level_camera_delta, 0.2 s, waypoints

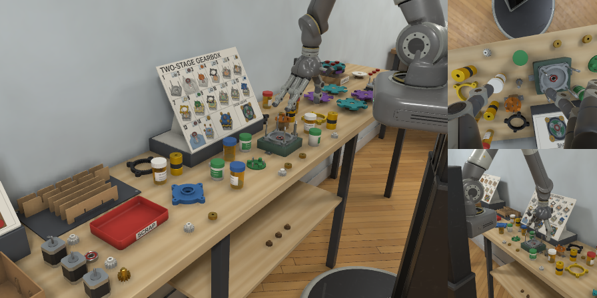R 305 493 1416, 0 100 0, -77 0 -63, 106, tips 0 -71 176, 30 123 158, 0 58 178, -30 123 158. Base. Camera 647, 1 44 90, 100 -1 0

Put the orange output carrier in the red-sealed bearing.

R531500535500535500480t500509499i500502498m500487500r500502498 B500500500
